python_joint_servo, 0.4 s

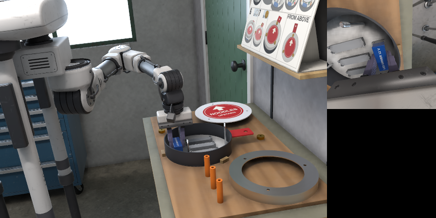R joints -71 96 90 142 -94 -86 19, 544 1 47, 0 0 -100, -100 0 0, 27. Torso joints 648. Base. Camera 426 -1020 564, 8 93 -35, 99 -12 -10
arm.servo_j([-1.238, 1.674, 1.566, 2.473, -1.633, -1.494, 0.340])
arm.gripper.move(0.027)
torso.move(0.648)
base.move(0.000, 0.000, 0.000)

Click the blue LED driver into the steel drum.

arm.servo_j([-1.232, 1.652, 1.622, 2.470, -1.575, -1.478, 0.337])
arm.gripper.move(0.000)
